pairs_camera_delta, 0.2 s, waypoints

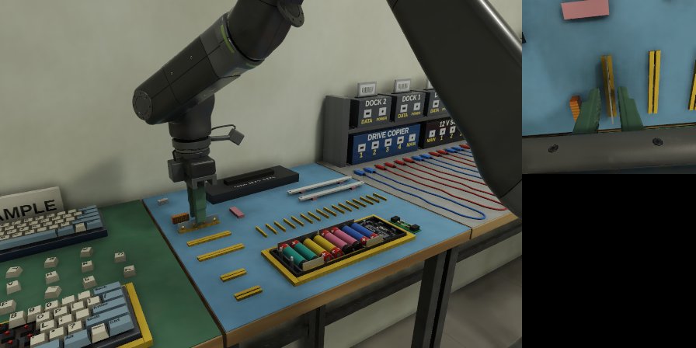R -124 77 696, 2 94 33, 48 28 -83, 20. Base. Camera 337, -2 -94 -34

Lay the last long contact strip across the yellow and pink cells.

position x=+0 y=+2 z=+0 grip=-20 | base forward=+0 left=+0 turn_left=+0.0
